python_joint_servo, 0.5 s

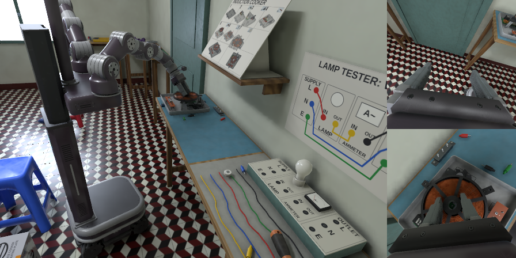R joints -29 57 42 20 138 -68 110, 595 -46 85, 29 -55 -78, -88 -47 1, 44. L joints 92 44 -2 123 67 53 16, 216 505 141, 74 -13 -66, -19 -98 -2, 94. Torso joints 734. Base. Camera -214 -1205 603, 53 70 -49, 81 -58 5
right.servo_j([-0.510, 0.999, 0.727, 0.357, 2.411, -1.188, 1.915])
right.gripper.move(0.044)
left.servo_j([1.604, 0.776, -0.031, 2.154, 1.177, 0.927, 0.276])
left.gripper.move(0.094)
torso.move(0.734)
base.move(0.000, 0.000, 0.000)

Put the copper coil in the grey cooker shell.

right.servo_j([-0.511, 1.026, 0.715, 0.348, 2.409, -1.184, 1.920])
right.gripper.move(0.033)
left.servo_j([1.603, 0.777, -0.031, 2.153, 1.178, 0.926, 0.277])
